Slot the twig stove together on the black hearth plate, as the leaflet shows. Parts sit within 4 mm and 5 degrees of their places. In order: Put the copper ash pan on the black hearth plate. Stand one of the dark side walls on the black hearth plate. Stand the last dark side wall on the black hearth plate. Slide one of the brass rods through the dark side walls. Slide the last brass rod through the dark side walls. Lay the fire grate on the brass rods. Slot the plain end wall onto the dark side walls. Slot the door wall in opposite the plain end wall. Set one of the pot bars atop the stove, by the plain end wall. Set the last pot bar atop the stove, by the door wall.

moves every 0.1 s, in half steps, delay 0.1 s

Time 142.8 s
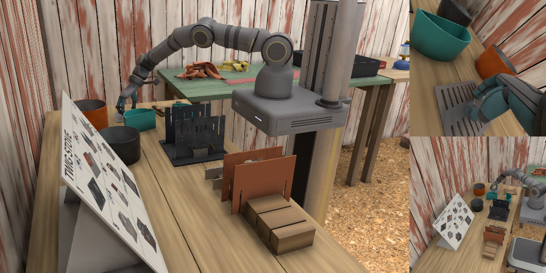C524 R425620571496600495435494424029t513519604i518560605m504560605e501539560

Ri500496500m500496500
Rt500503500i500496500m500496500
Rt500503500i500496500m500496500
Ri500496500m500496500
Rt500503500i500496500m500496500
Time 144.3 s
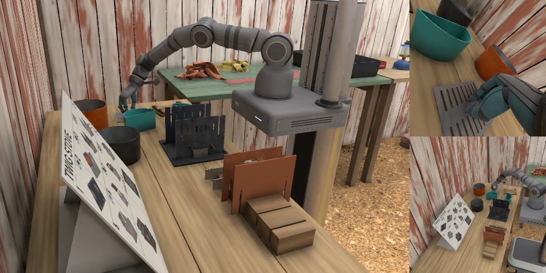C524 R425620571496600495435494424008t513523604i518543605m504545605e501539561

hold
Rt500508498i500494498
Rt500507499
hold
Ri499496498
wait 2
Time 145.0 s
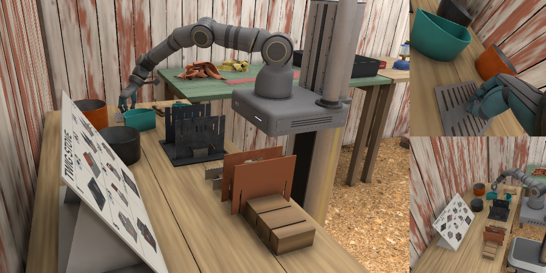C524 R425620571496600495435494424007t513525604i518543605m503545604e501539560

R500494500
R500486500
R500474500
R500462500
R500450500t501508498i500495499m500497499
R500444500t501510497i500494498m500496498e505466487
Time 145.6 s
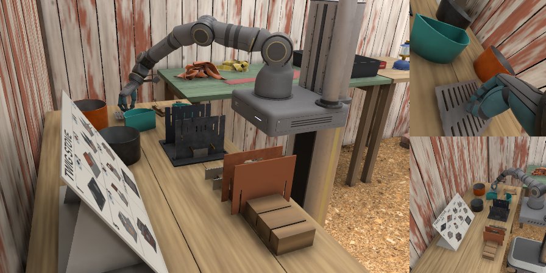C524 R425616571496600495435494424007t513525604i517543605m503545605e501535560

R501446498
R501456498m501494497
Rt500507498i499496499m500497500
hold
Rt500500502i500502502m500501503
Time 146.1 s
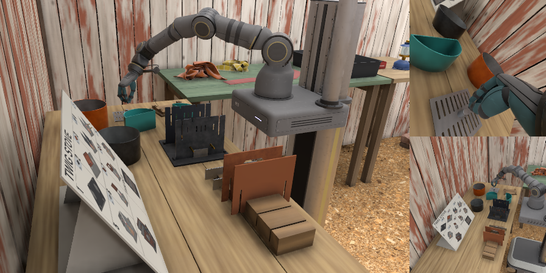C524 R425607571496600495435494424000t513531603i517539604m504541603e502531558

Rt500500502i501502501m500501502
Rt500502501
Rt500498500i500508500m500508500
Rt500492500i500514500m500514500
Rt500487500i500518500m500518500
